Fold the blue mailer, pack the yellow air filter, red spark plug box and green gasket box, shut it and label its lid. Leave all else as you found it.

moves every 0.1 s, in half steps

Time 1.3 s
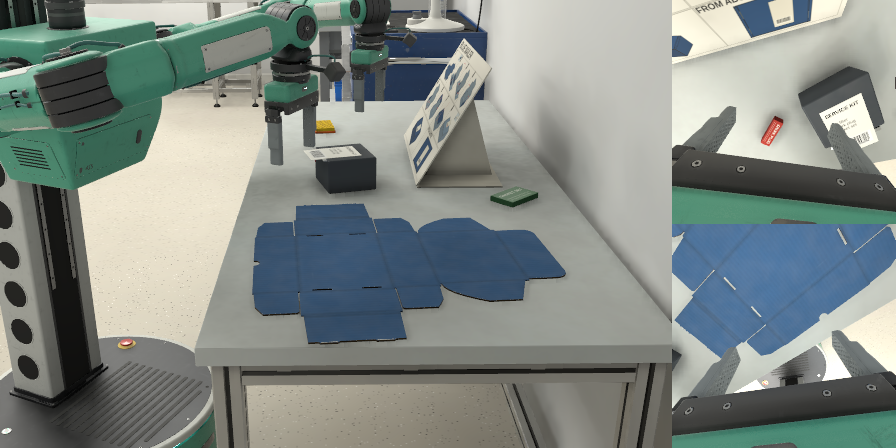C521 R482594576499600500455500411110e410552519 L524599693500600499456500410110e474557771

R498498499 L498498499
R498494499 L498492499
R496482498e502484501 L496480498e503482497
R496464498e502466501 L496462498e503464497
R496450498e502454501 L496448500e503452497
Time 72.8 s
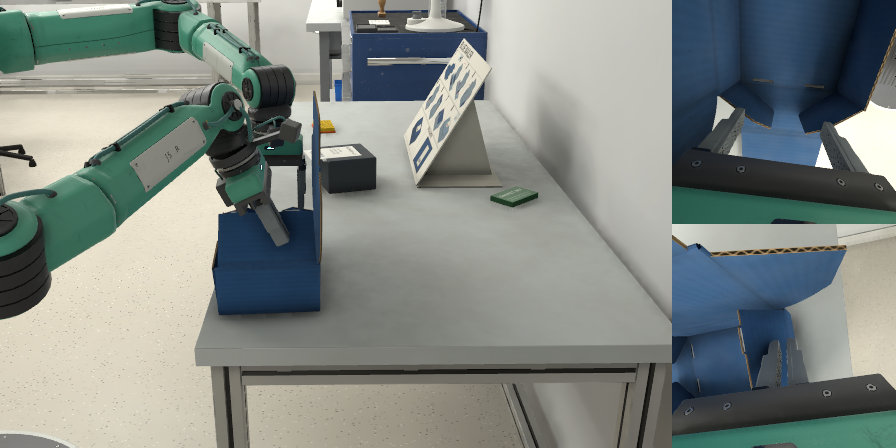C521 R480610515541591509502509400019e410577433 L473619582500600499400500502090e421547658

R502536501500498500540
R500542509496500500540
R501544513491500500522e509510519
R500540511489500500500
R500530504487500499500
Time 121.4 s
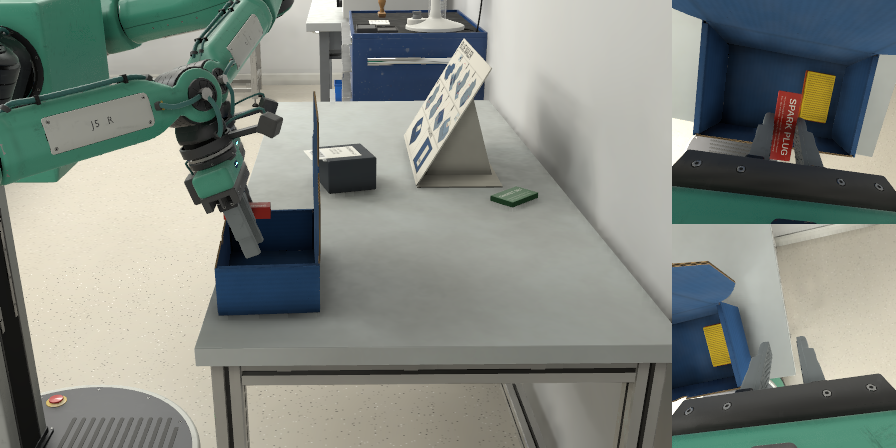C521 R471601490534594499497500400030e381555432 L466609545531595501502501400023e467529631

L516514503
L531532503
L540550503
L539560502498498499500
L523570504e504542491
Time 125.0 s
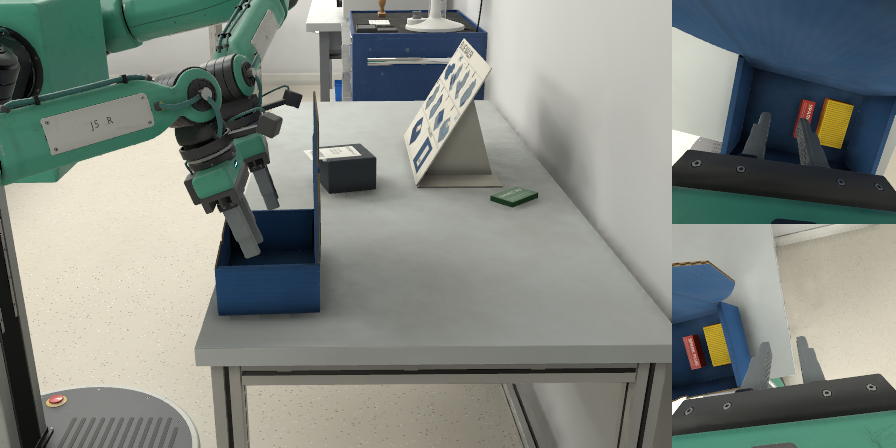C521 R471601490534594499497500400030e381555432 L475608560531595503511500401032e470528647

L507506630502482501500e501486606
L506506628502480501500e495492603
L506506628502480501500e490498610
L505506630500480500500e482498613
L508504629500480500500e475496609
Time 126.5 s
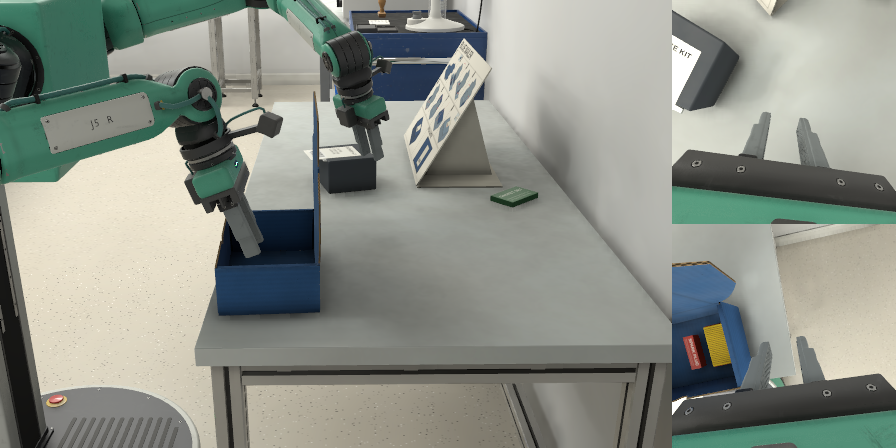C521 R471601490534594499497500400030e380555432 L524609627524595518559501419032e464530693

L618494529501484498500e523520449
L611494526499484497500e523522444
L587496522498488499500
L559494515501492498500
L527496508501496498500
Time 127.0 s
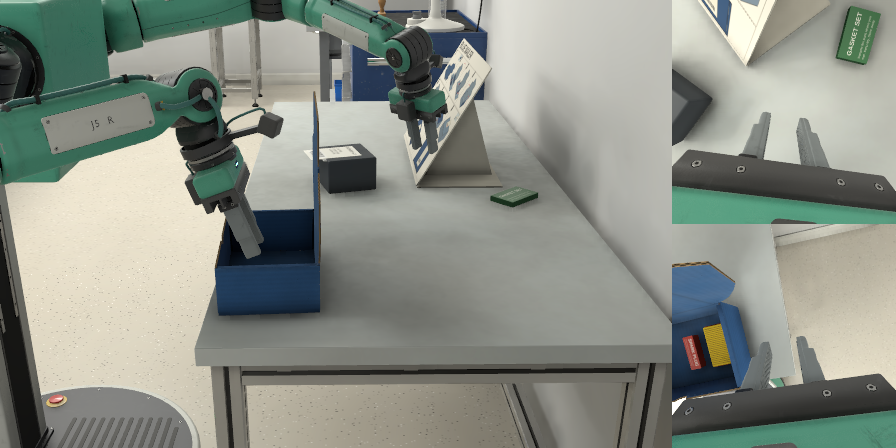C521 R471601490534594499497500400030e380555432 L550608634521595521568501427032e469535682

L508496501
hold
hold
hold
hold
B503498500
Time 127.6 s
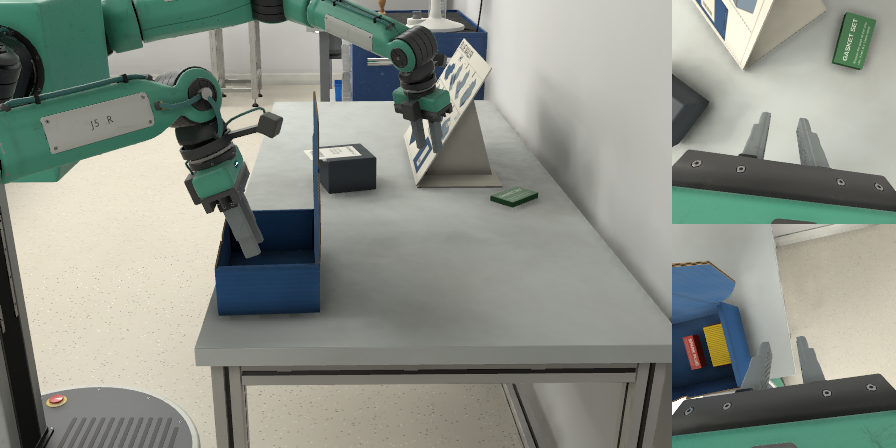C521 R471601490534594499497500400030e380555432 L551607634522595521569500427032e469536681

L497498501 B513494500
B526488500
B538483500
B545479501
B548478501
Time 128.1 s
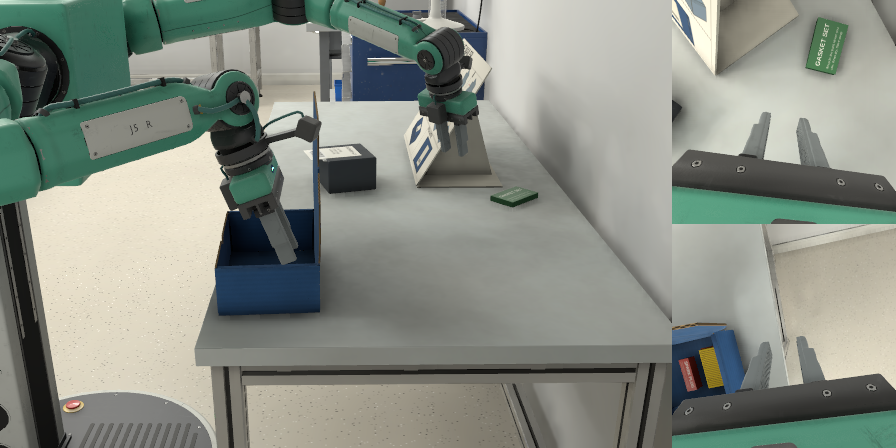C521 R486601483534594499497500400030e395555425 L566608627522595521569500427032e484536674

B545479500
B538483500
B527488500
B514494500
hold
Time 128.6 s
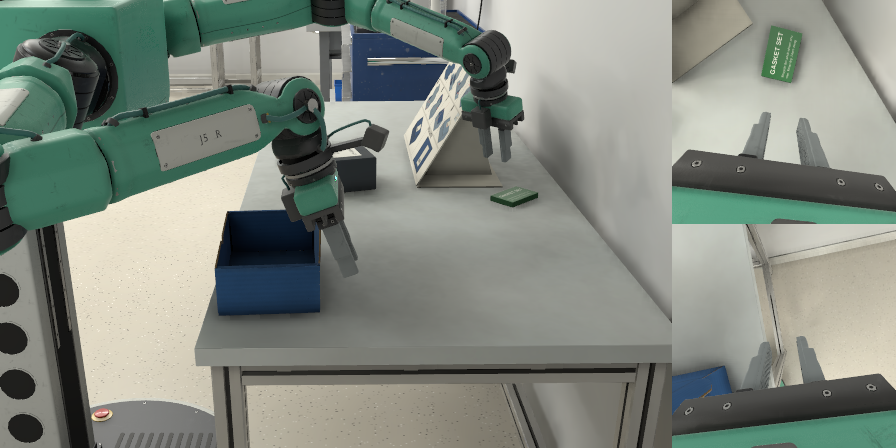C521 R503601475534594499497500400030e411554417 L583608618522595521569501427032e500535666

hold
hold
hold
hold
hold
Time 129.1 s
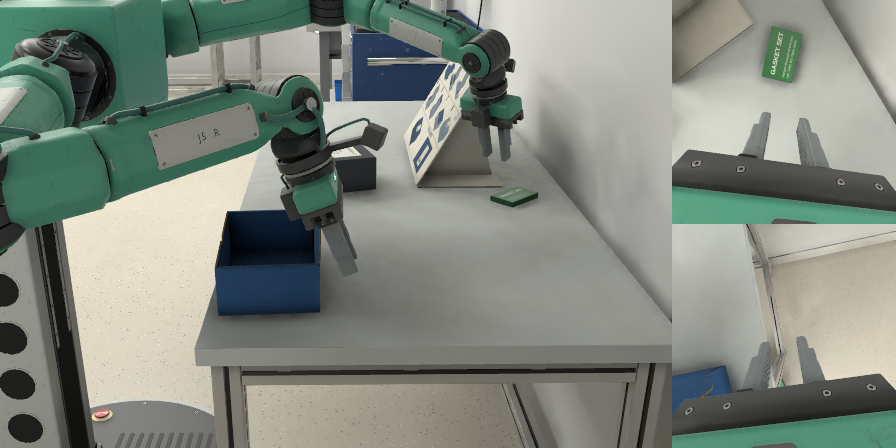C521 R503601475534594499497500400030e412555417 L582607619522595521569500427032e500536666

hold
L511504520500502500540
L526516540500504500540
L539526559498506499540
L544528568498508499540
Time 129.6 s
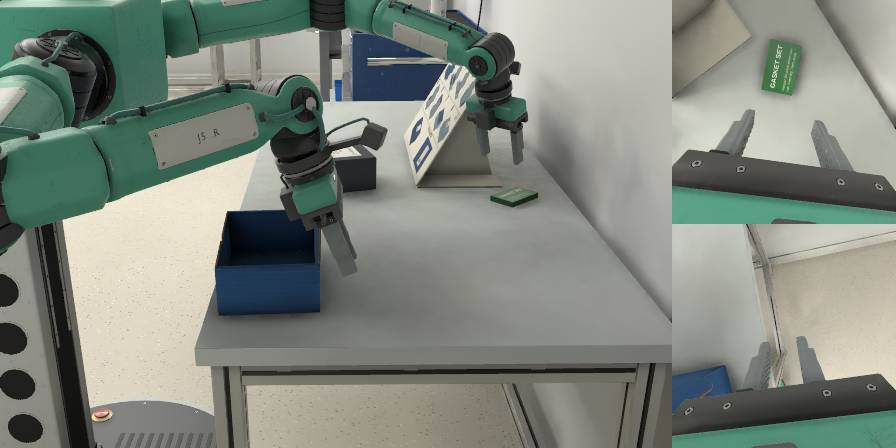C521 R502601475534594499497500400030e412555417 L587610625522595521567500425075e500539667

L537520558499506497526
L524514539501504498500
L511504518
L501500507
hold
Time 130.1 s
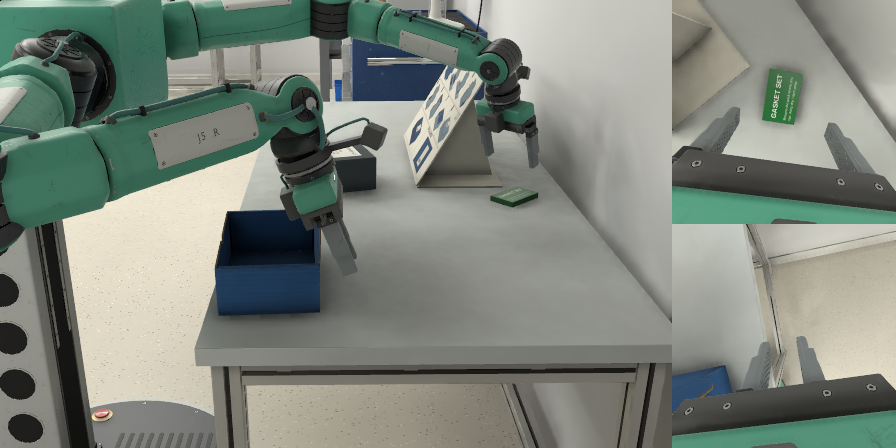C521 R502601475534594499497500400030e411555417 L593614634524595520564500423101e500543668

hold
L507526510e505516485
L516556518e509536475
L520576524e510552472
L522578525
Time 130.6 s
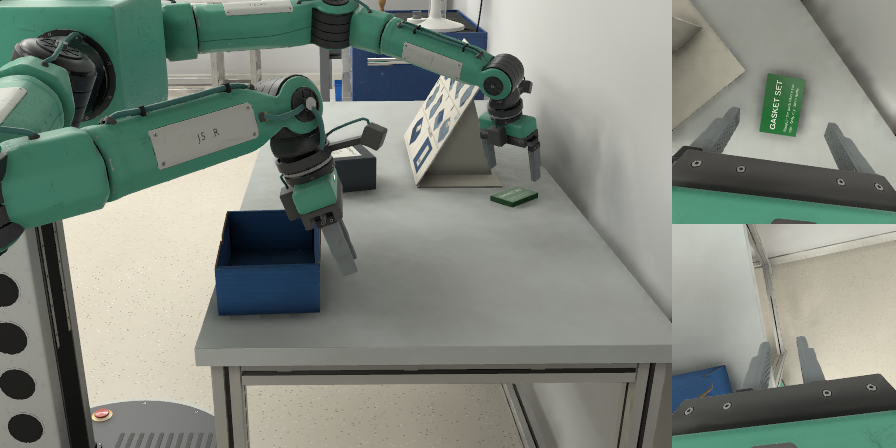C521 R502601475534594499497500400030e412555417 L596621636524595520564500423101e501549665

L513568519
L505554509
L500540504
L499532502
L497518501
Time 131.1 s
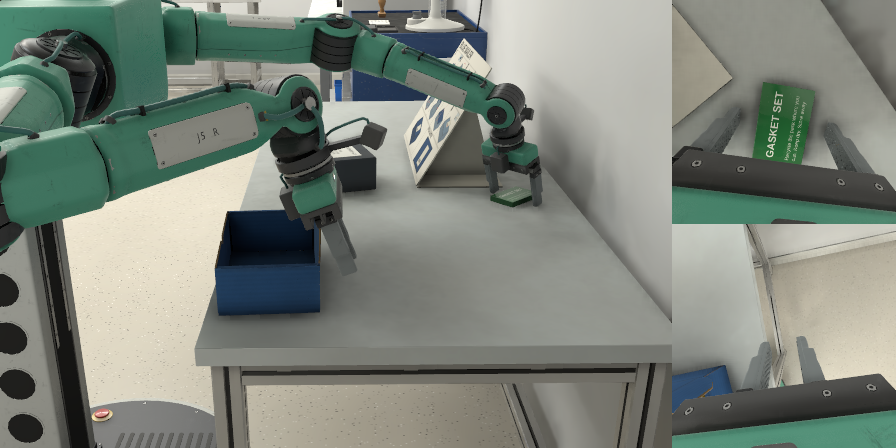C521 R502601475535594499497500400030e411554417 L599636640524595520564500423100e502558662

R501500503
L497516503499500502500
hold
hold
L497510503499500502460
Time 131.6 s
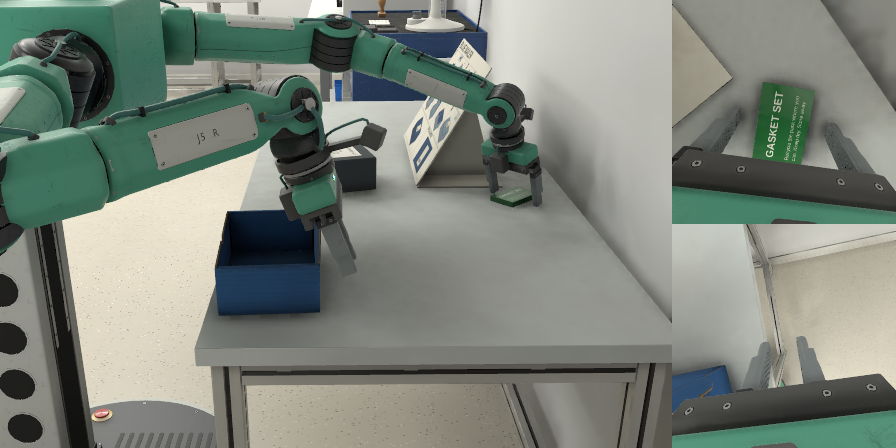C521 R502601475535594499497500400030e412555417 L599636640524595520564500423101e502559661

L497506503499500502460
L497504503500500500460
hold
hold
hold
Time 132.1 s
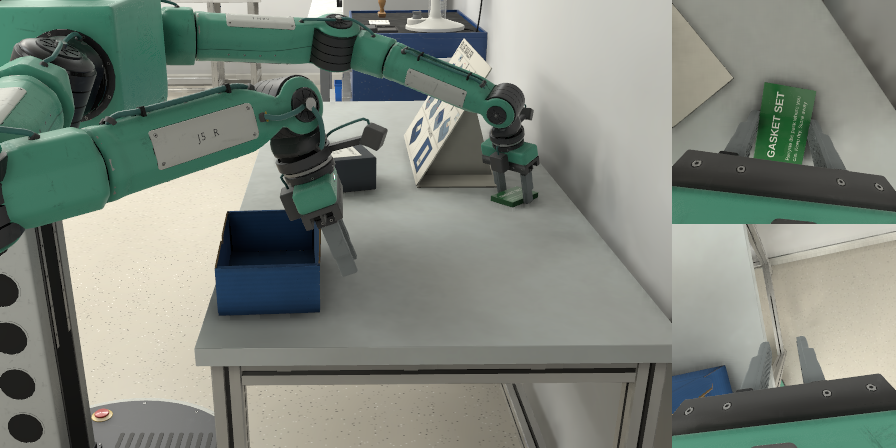C521 R502601475535594499497500400030e412555417 L599636640524595520564500423056e502558662

hold
L499504502500500500490
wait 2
L491474496
Re506502501 L481440489e498456519
L470406484500502500500e495434531
L455396482500506500500e487428543
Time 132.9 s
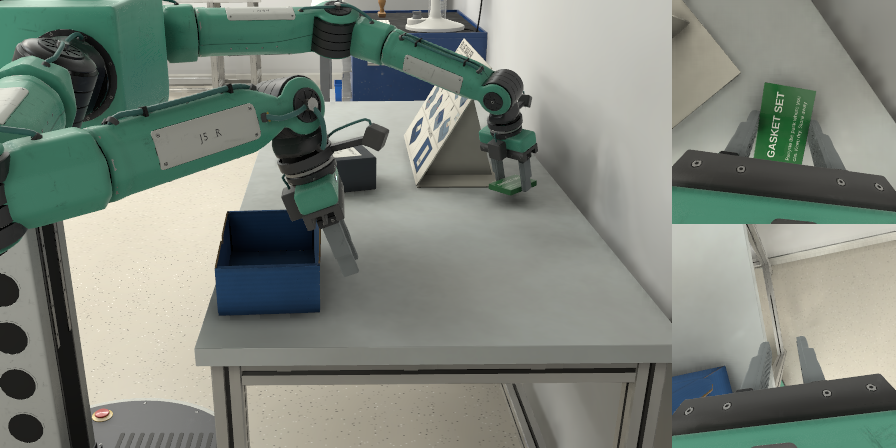C521 R503601475534594499497500400030e412555417 L597629638524595520564500423056e501550667

L429410483500518500500e477430566
L399434490499530502500e462438590
L378460498499538502500e449454604
L368476500499544502500e443468602
L367484499499546502500e440474594
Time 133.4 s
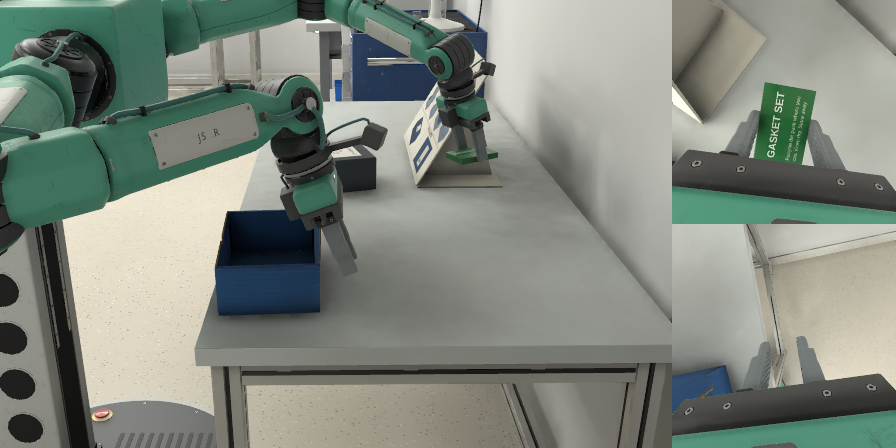C521 R502601475534594499497500400030e412555417 L570611634529595513541500409056e490535690

L365484498499546502500e440482585
L365484498499546502500e439488578
L371486499499546502500e440492570
L397490500499536502500
L428492500499524502500
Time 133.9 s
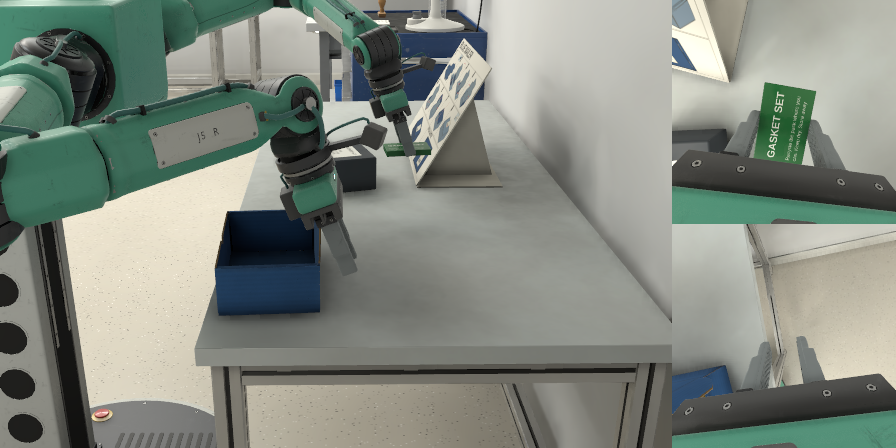C521 R502601475535594499497500400030e412554417 L538608634532595500503499400056e474531710

L462494501501514503500
hold
L496500500
L497500501
hold
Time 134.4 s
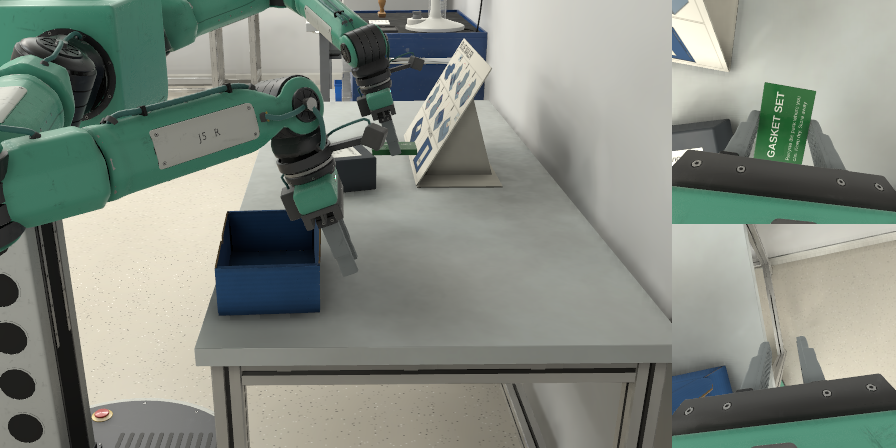C521 R502601475534594499497500400030e412555417 L533608633530595499497500400056e472532712

hold
B498498500
B491494501
B481488503
B470481504
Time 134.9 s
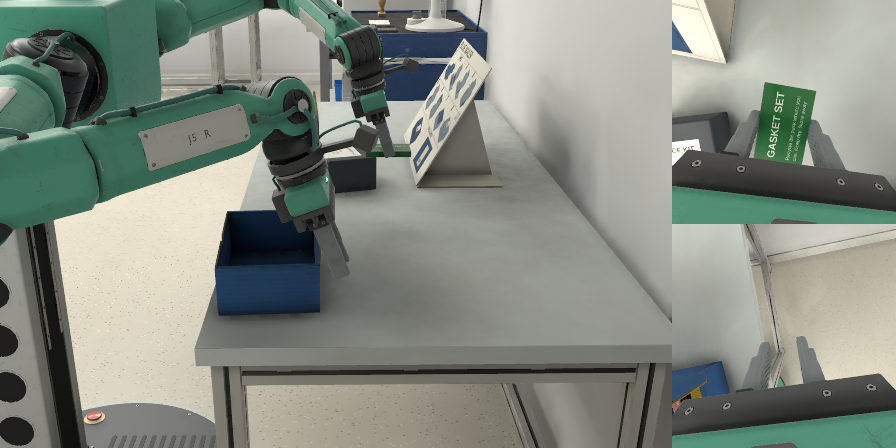C521 R498601473534594499497500400030e408554415 L528608632530595499497500400056e468531710

B461475505
B454471506
B448467507
B445465508
B443464508
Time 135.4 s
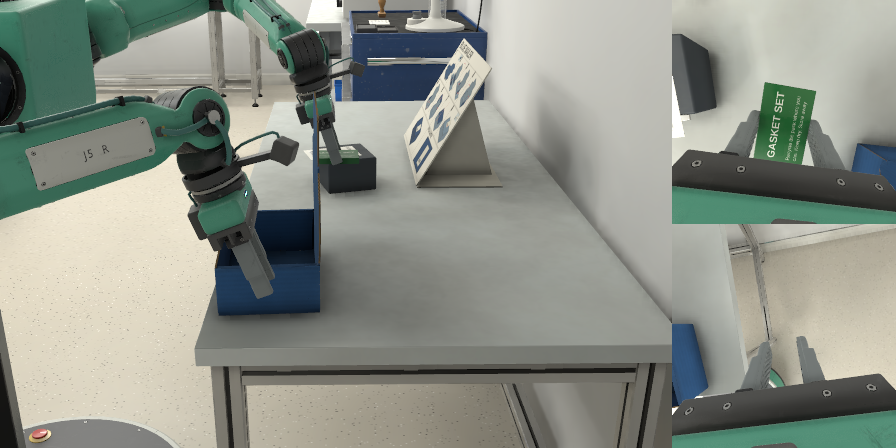C521 R474601459535594500500500400030e387554400 L500608619530595500500500400056e440531697

B444464508
B446465508
B451468507
B457473506
B465478505
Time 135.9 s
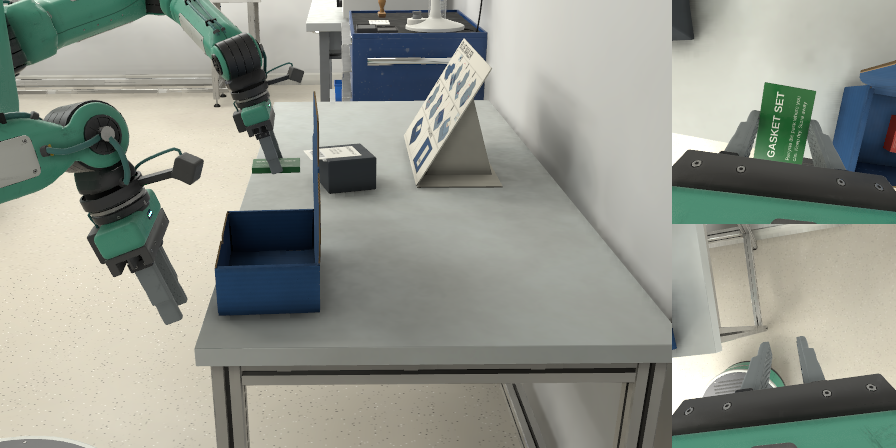C521 R452601446535594501502500400030e365555384 L474608606531595501502500400056e410532682

B474484503
B485491502
hold
hold
hold
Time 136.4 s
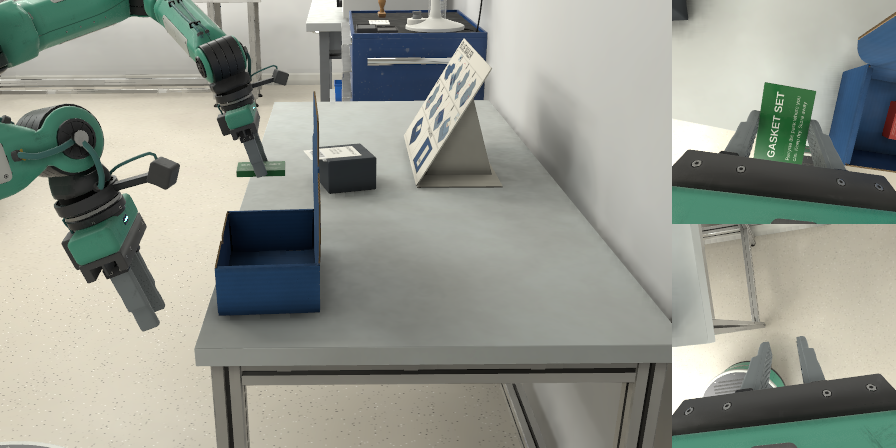C521 R447601443534594501503500400030e360555380 L468608603530595501503500400056e402532678

hold
hold
hold
hold
hold
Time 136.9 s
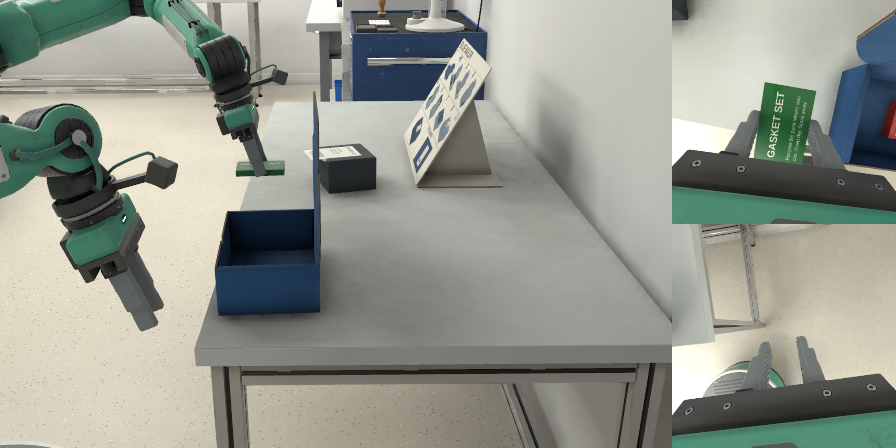C521 R446601443534594501503500400030e359554380 L467608603530595501503500400056e402532678

hold
hold
L495498467
L494498431
L492500396e570490426
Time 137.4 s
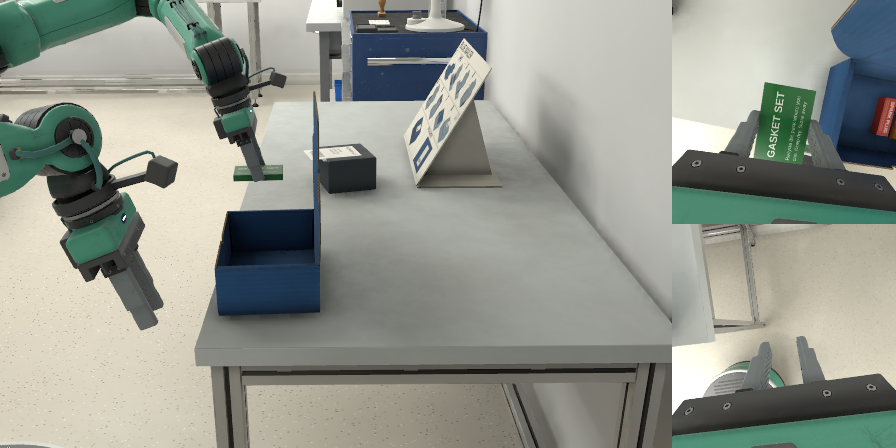C521 R446601443534594501503500400030e359554380 L467608594530595501503500400056e406531674

L492500376e578490410
L490500366e578488395
L489500372
L491496399499500497500
L492498431
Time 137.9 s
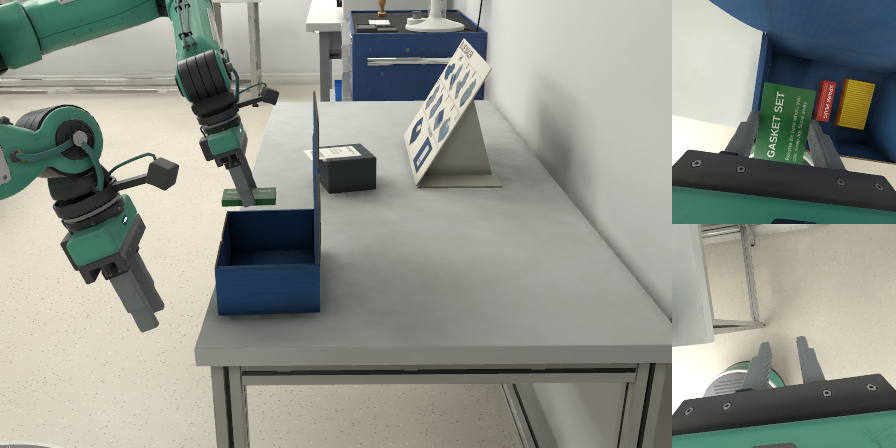C521 R446601443534594501503500400030e359555380 L465608563531595502503501400056e424529649

L495498467
hold
hold
hold
L516516503
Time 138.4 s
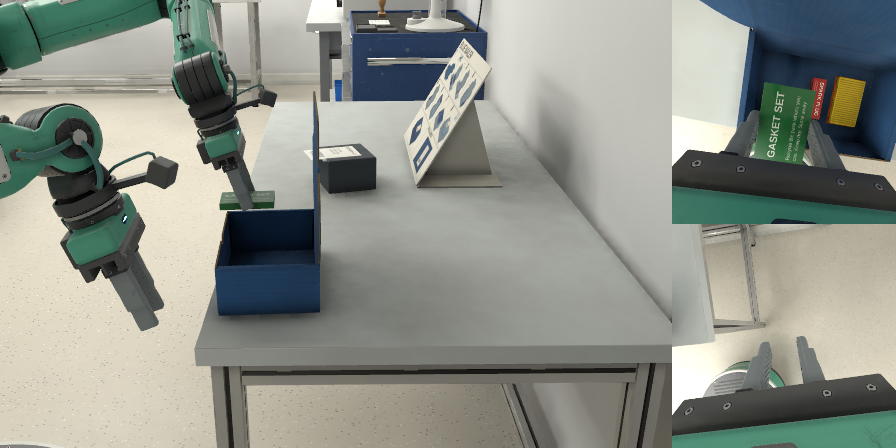C521 R446601443534594501503500400030e359555380 L465608560531595501503500400056e426529646

L533534504
L541552505e514528484
L538560504
L521568503
L505572502
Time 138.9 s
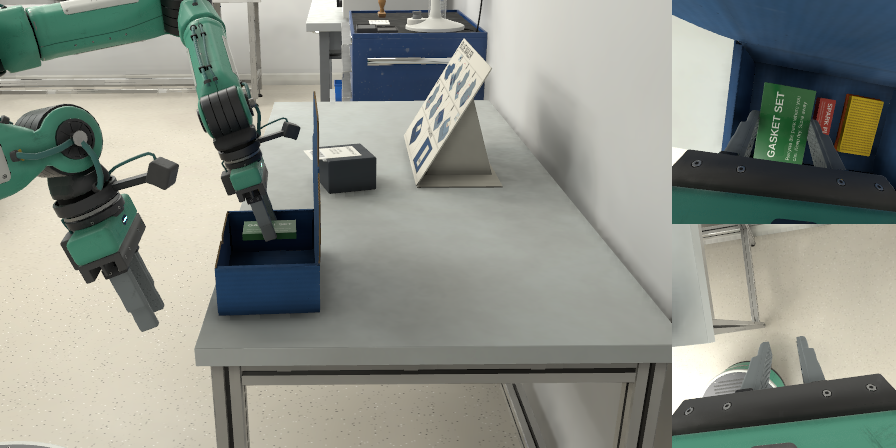C521 R446601443534594501503500400030e359555380 L474624561531595501503500400056e429537643

L499566502
L497556501e508530486
L497542501
L497528503
L497514503
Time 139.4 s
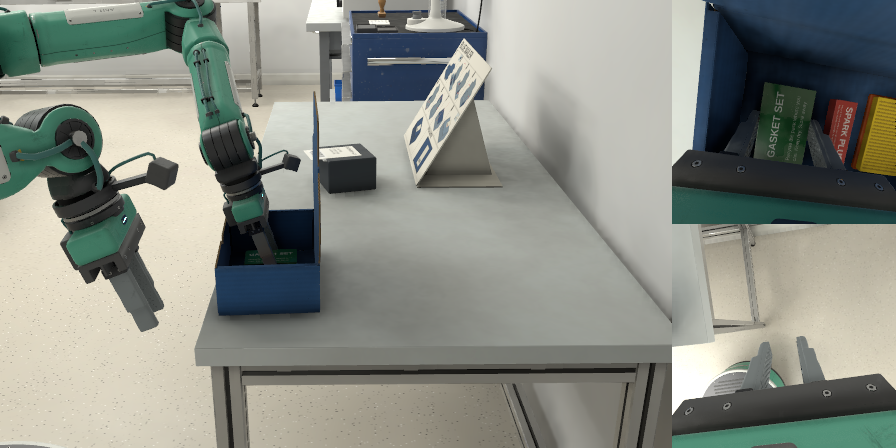C521 R446601443534594501503500400030e359555380 L474636561531595501503500400056e431545641

hold
hold
hold
L499498502500500500500
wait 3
R497498501500500500506 L497498501498500499510
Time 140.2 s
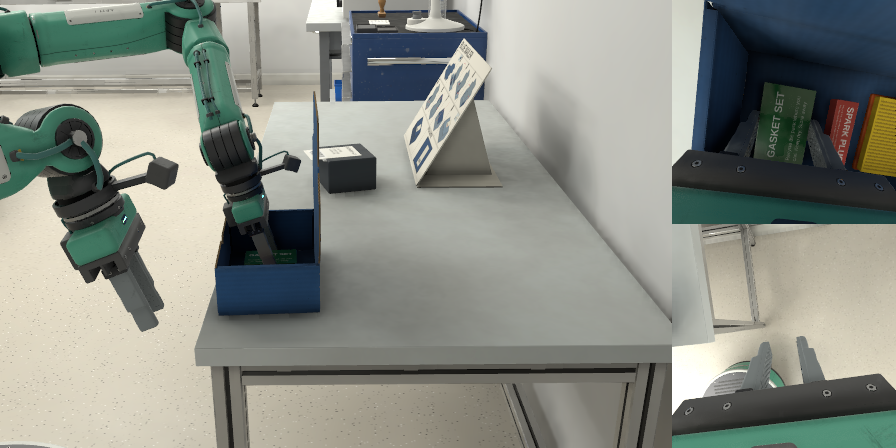C521 R446601443534594501503500400030e359555380 L474636561531595502503501400056e431545640

L497498501498500499509
L497500501500500500500
L499500502
R498496504 L499498502
R509494515501490498500 L499476502498498499500
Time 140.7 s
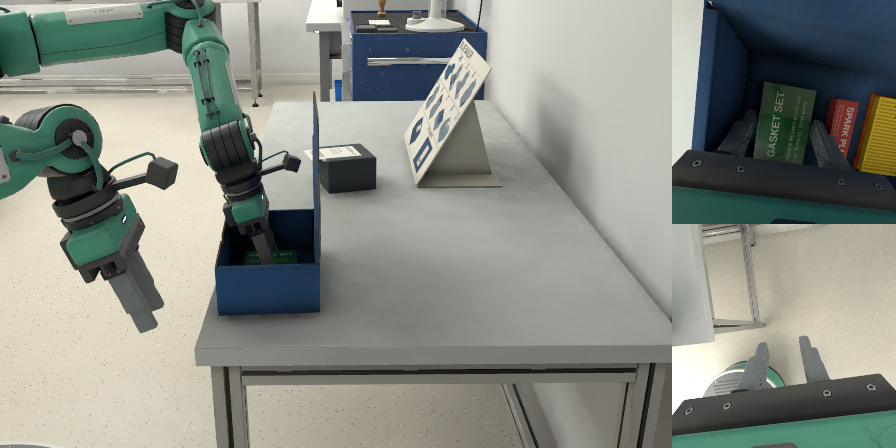C521 R446601443534594502503500400036e359555380 L473636561530595502503501400065e431545640

R523492528502478496500 L499448502
R538488543504468495500 L499420502e491456509
R547486556507458494500 L499404502e489446510
R551484562507454494500 L501394507498506499500e482444520
R549484562505452494500 L502396521498514499500e473450536
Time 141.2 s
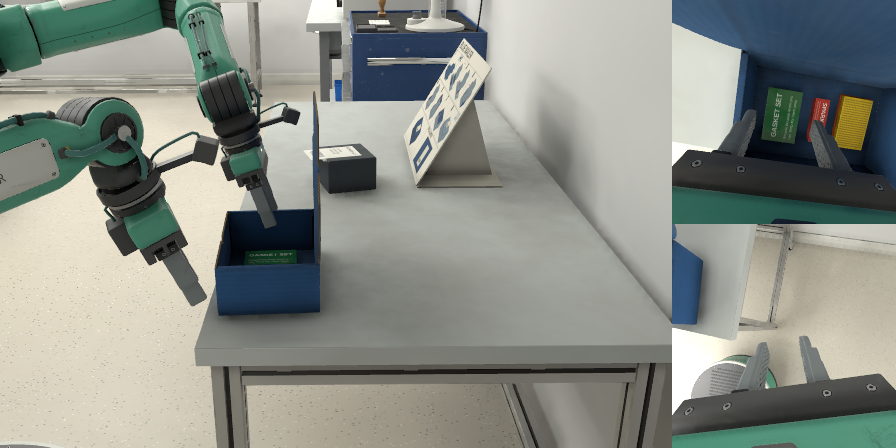C521 R456599454535592516533504406036e370559382 L474616561531595500502500400065e428534644

R551484562505452494500 L506410549495530496500e456464568
R551484562507452494500 L511428577493548492500
R550482564507452494500 L513438593491558491500
R548484563508452493500 L511444597491562491500
R547484561508452493500 L513446589489564491500
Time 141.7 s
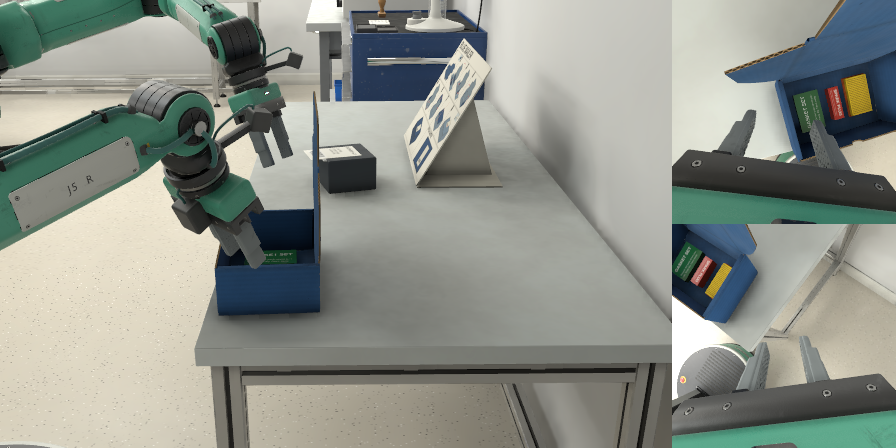C521 R472595472527588538574507433036e387565390 L477595583532592478456494410065e411530669

R546484558507452494500 L515452579489564491500
R548484559507454494500 L521462560491562491500e459524543
R548486559508454493500 L526472540491562491500e482524520
R547486556506452492500 L529482518489564491500e506532501
R547486556505452494500 L532490506490564489500e521532488
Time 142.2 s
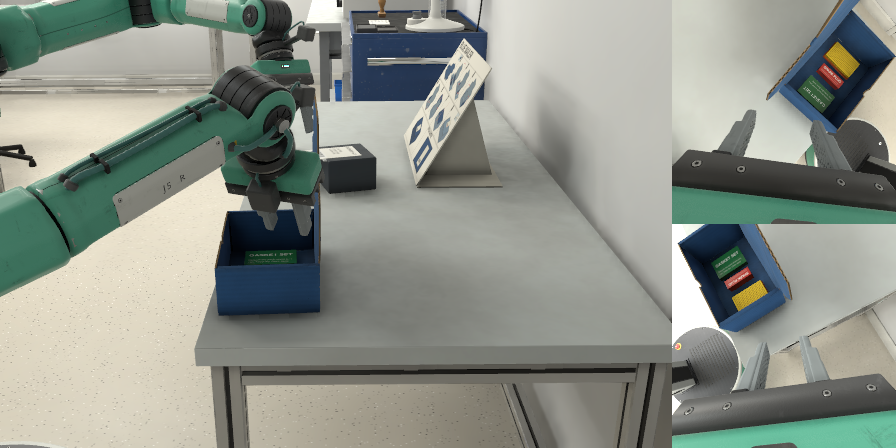C521 R484591487511585552595505471036e405569402 L483588594520587454414493449065e401538680

R545484555507454494500 L534494498490564489500
R542486554507456494500 L533494495492562490500
R533488543505464494500 L528496495491554491500
R524490530502476495500 L521496496493544492500
R510492516501488498500 L510496498495526496500
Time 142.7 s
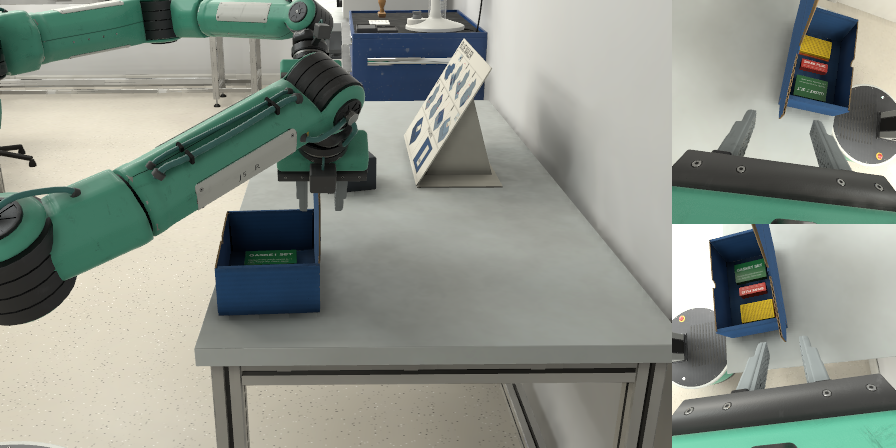C521 R494589498497582557600502502036e420570418 L492587594501582442400498495065e410545673

L501496498499510497500
R496498498
R497498497501500498500
hold
hold
hold
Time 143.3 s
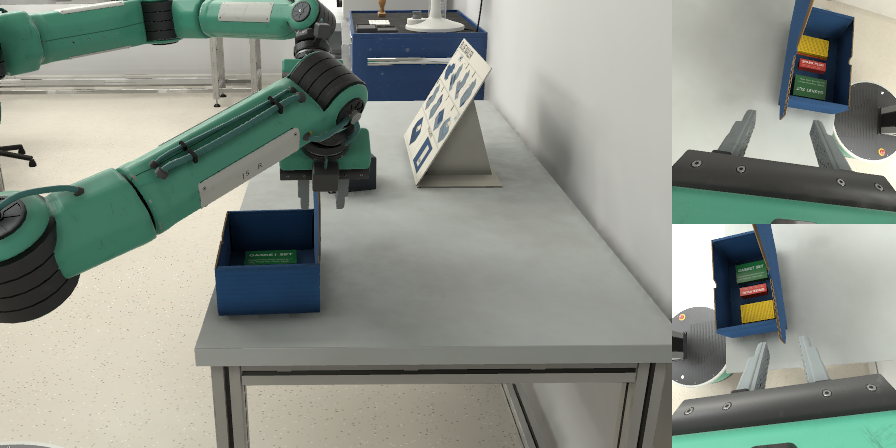C521 R494589498497582558600502503036e421570419 L492587593500582442400498497065e411546672

hold
hold
R497498501 L498496499
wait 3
R494516517 L497520483501500498471
R490536533e504514511 L495542467e516514485
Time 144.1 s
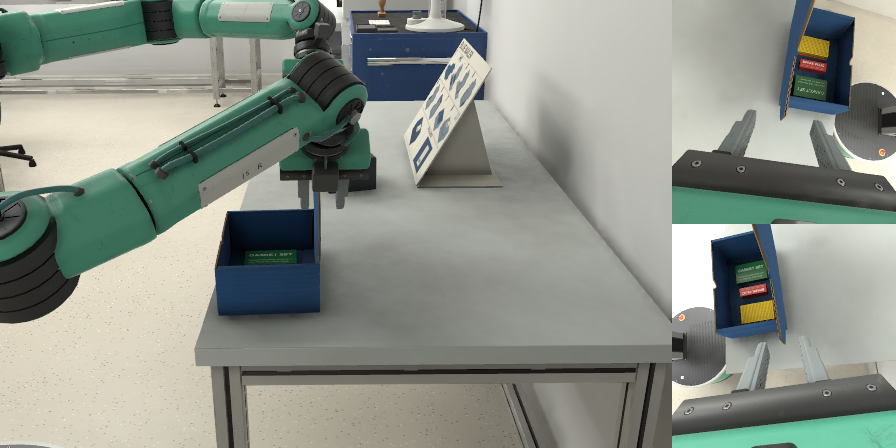C521 R494590499497582557600501503036e421570419 L492588592501582442400499497065e411546672

R489544539501502498500 L495550463501502498500e516518483
R492536533 L496538470e516514483
R493520521 L495522482
L496506494
hold
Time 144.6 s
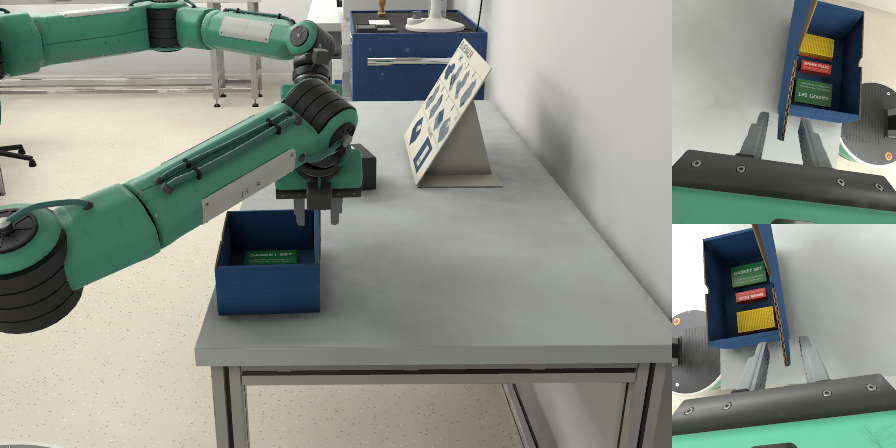C521 R493598506498582558600501502036e421573421 L491597586501582443400499498036e413549669

hold
hold
hold
R498498499500500500464 L498498499500500500464
R497498501
L498500499
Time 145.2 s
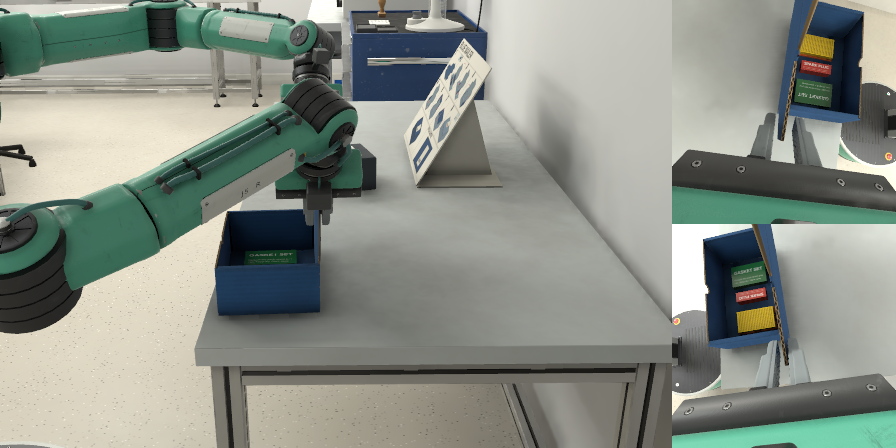C521 R493598506498582558600501502003e421573421 L491597586501582443400499498010e413549669

hold
hold
hold
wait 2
R493500501500514500500 L490500498499484502500
R481500503499542502500 L480500495501456503500
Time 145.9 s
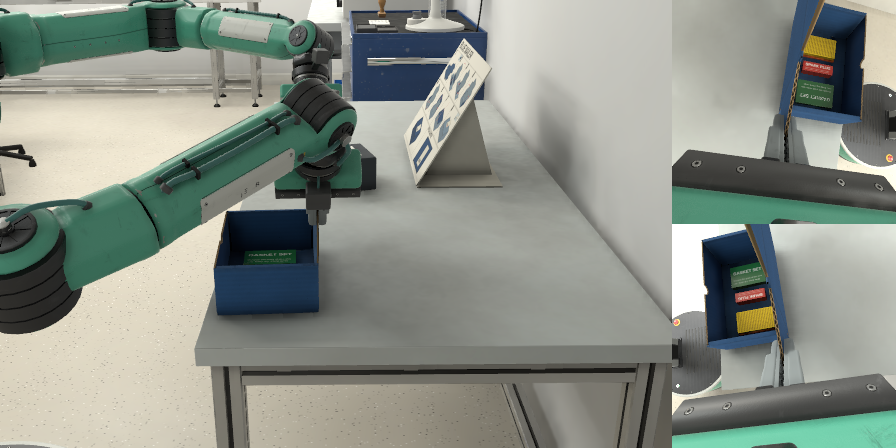C521 R492598506498582558600501501002e420574420 L491597586502582443400500496002e412549670

R471498507499564502500 L470500493501436503500e465472535
R467498509498572499500 L467500490501430503500
R470500513498572499500 L470500484501430503500
R473500516499570502500 L473500481501430503500
R476500520499568502500 L475502478503432503500
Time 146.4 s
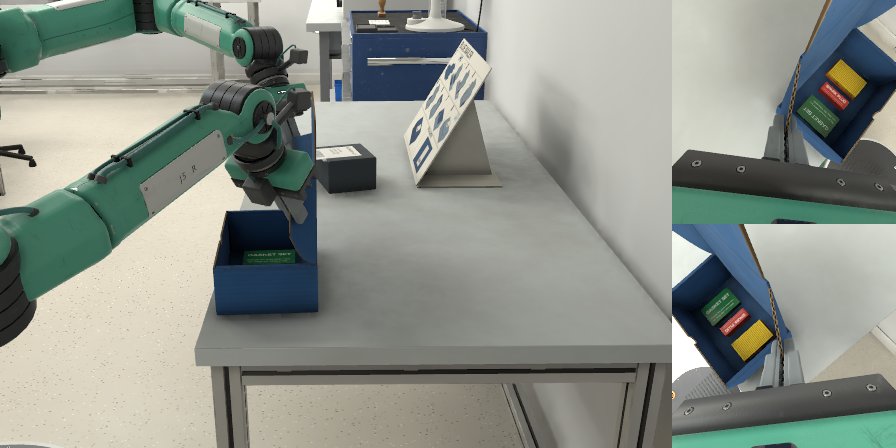C521 R485597508533582547581501441002e413573411 L484596583536582455422499437002e404539678

R476500524498568499500 L476502476502432501500e521482479
R475502526500568496500 L475504473502432496500e530498472
R474504528501566492500 L476506471501434494500e542506460
R476506529503562488500 L478508470499438488500e549508450
R479508528505558485500 L479508469496442485500e553510441
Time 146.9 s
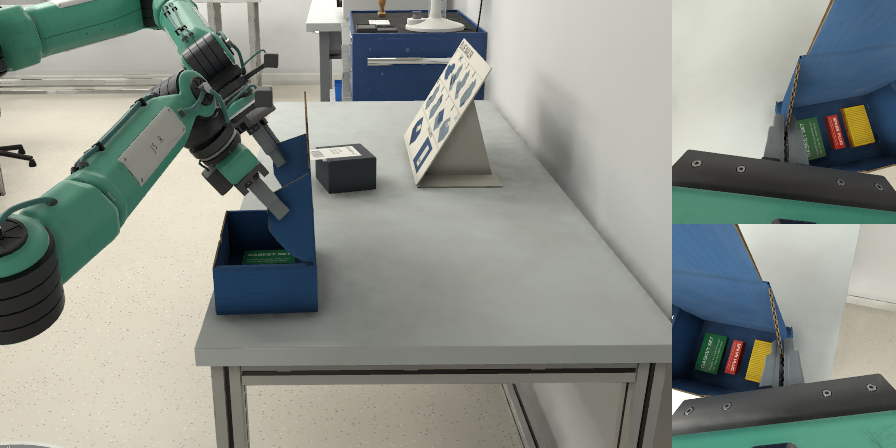C521 R479598514559579518531498405002e419575419 L478597577560579485474502404002e411537670

R480510526506552481500 L480512471495448482500
R479514521508540477500 L480514476495460478500
R477518516508526473500 L480518482494474473500
R476522509505510469500e491530509 L477522488497490468500
R476524505502502466500e484528493 L475524493500500465500
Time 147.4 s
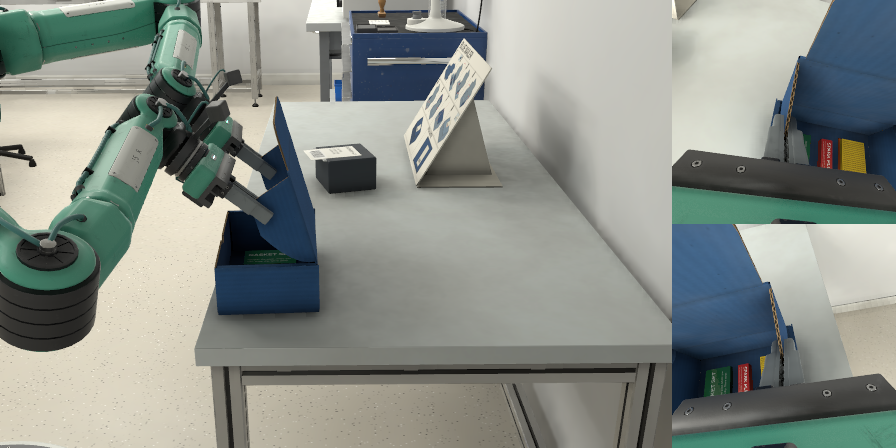C521 R474602518579561499498501400002e423584428 L474601573579561505507499400002e421544659

R477526503501498463500 L476526494500502465500
R479528504501498463500e485520493 L478528495501502463500e511548485
R481530503501498463500e477536492 L481530494501502463500e511548481
R483530503500496465500 L483530494501502463500e512550477
R486528502500498465500 L485528495500502465500e509552480
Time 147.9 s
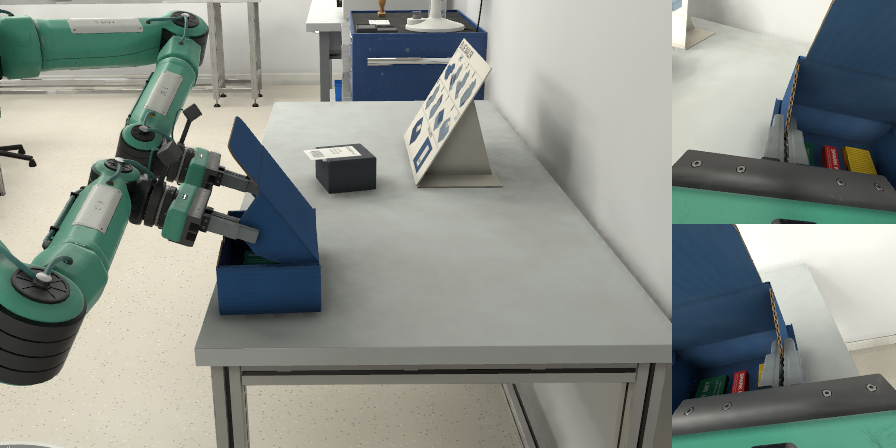C521 R470609518595531499499502400002e417593426 L469608573595531506507498400002e424557655

R488524503499498473500 L487524494502504472500e508538482
R491514505498498484500 L491514496500504485500
hold
hold
R497498501499498502524
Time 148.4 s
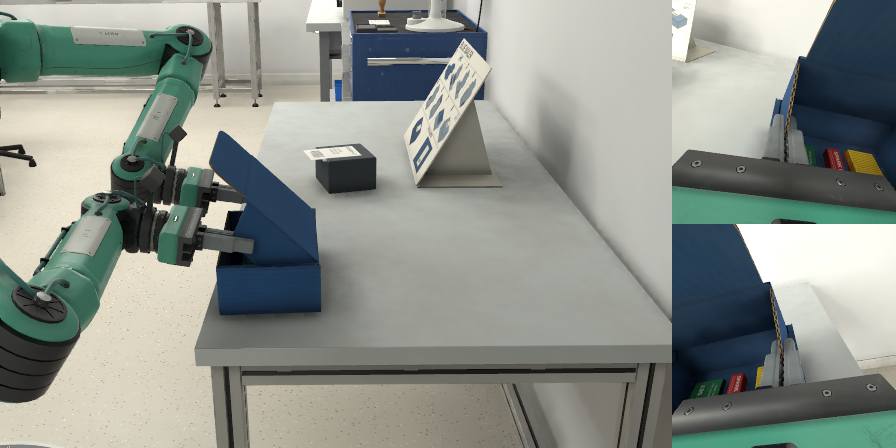C521 R468612518598518499499503400002e415597427 L468611573598518505506497400002e424562653

R497496501
R499494497
R493494497
R463492499497498501500
R435486499494500504500e498506504
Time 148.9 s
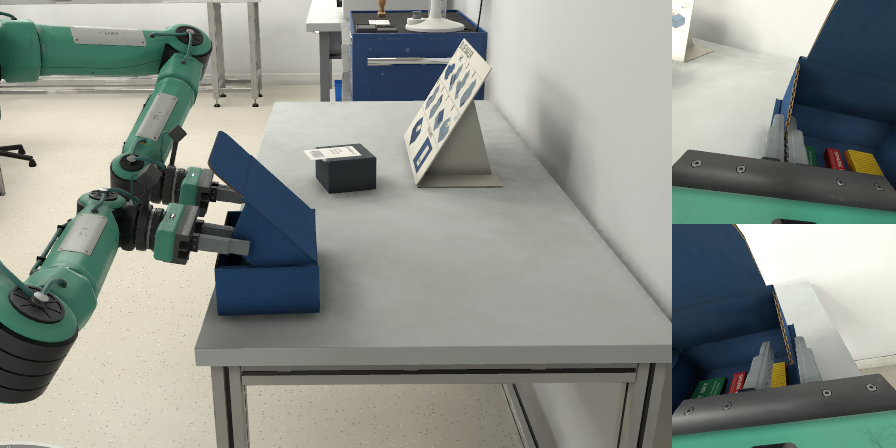C521 R465611518598519500500502400026e414597426 L468611572598518505505498400002e424562653

R423468485475500517500e512484503
R428448470453500531500e528458506
R442438459442498542500e538438504
R457438459443494544500e540422503
R473448468455492537500e546384501
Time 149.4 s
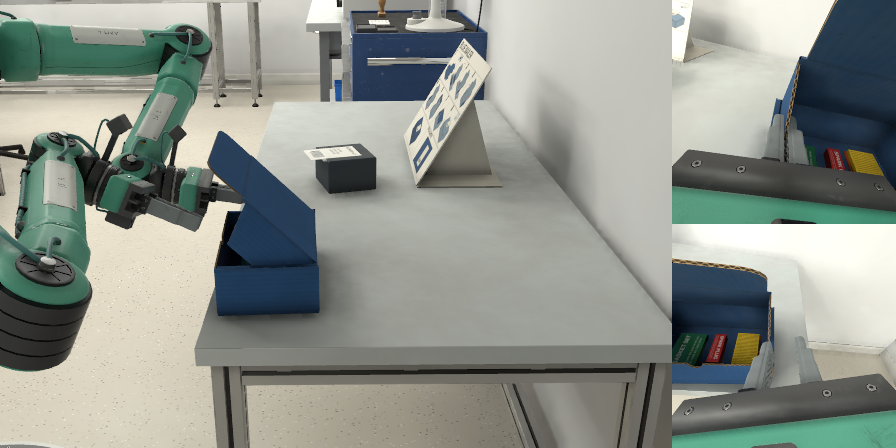C521 R449599511589544491507466406026e421586427 L468611572598519504505498400002e424562653

R485456480468492527500e539380500
R491462485476494524500e525402498
R492466488479494523500e514424498
R498460495474490528500e514414504
R516448514468482538500e516380514 Le499500502
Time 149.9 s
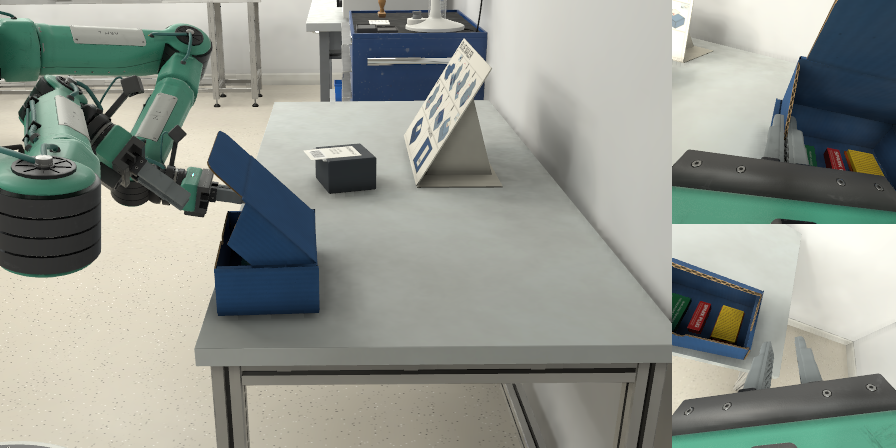C521 R447589507578561485525448418026e427560427 L468611572598518504505498400002e424562652

R532436532464474550500e513354525
R540436542466470555500e504350530
R540442547473464556500e498378534
R542450554479458556500e500412539
R540462562484454554500e513456550
